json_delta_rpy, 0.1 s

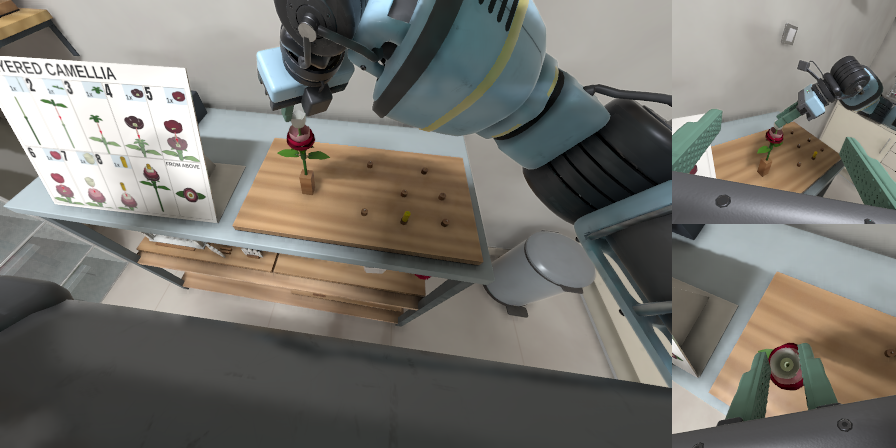R 565 123 228, 47 35 -81, 59 -80 0, 27. L 396 367 367, 64 -77 -7, -76 -64 7, 110. Base. Camera 210 9 447, 53 7 -85, 13 -99 0

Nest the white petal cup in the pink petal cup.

{"right": {"position": {"x": 0.1, "y": -0.1, "z": -2.4}, "grip": 0.24}}
